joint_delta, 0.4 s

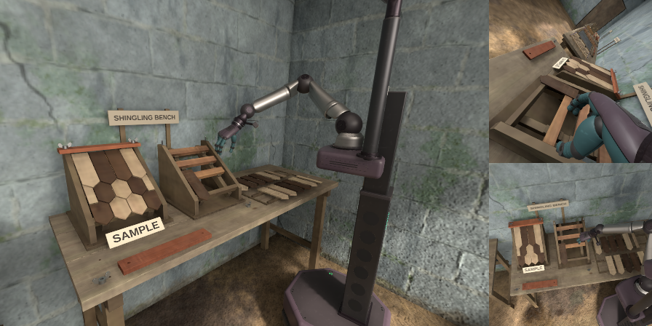R joints 22 57 60 91 -40 26 -43, 586 246 1023, 25 -5 -97, 18 98 0, 63, tips 15 8 125, 24 86 125, 7 86 125, -10 40 66, -21 39 59. Torso joints 771. Base. Camera -170 1168 1264, 55 -80 -25, -82 -57 4

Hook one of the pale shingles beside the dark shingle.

R634592557456542618348501t500500500i500500500m500501500r500500500l500500500 B500500500
